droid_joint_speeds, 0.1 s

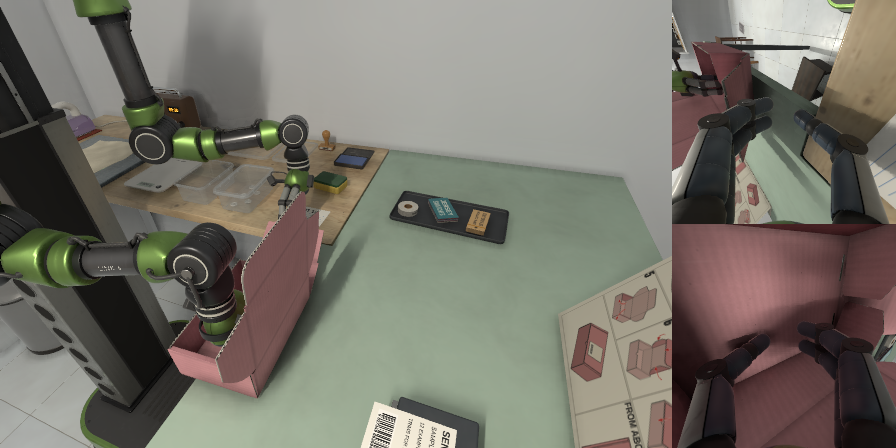R joints -14 6 91 -9 -96 -80, 500 -62 31, 2 52 -85, -7 85 52, 30, tips 0 -24 146, 12 23 147, -12 24 147. L joints 24 -6 102 11 -95 -107, 425 236 49, 13 -76 -64, 0 64 -77, 23, tips 0 20 145, 12 -20 147, -12 -20 147. Torso joints 701. Base. Camera 818 -402 588, -31 74 -59, 93 36 -4

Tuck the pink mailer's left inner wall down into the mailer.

[0.02, -0.03, 0.02, 0.04, 0.03, -0.01, 0.68, 0.000, 0.000, 0.000, 0.000, 0.000, 0.000, 0.000, 0.000, 0.000, -0.01, 0.04, -0.07, 0.00, -0.04, -0.02, 0.85, 0.000, 0.037, 0.020, 0.000, -0.007, 0.010, 0.000, -0.009, 0.010, 0.000, 0.000, 0.000, 0.00]
